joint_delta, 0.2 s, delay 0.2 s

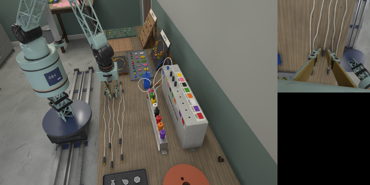R joints -8 45 116 15 24 -140, 677 123 26, -9 9 -99, -72 -69 0, 26. Torso joints 140. Camera 1434 -450 844, -51 55 -66, 77 63 -7

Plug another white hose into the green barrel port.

R500500500500500500474
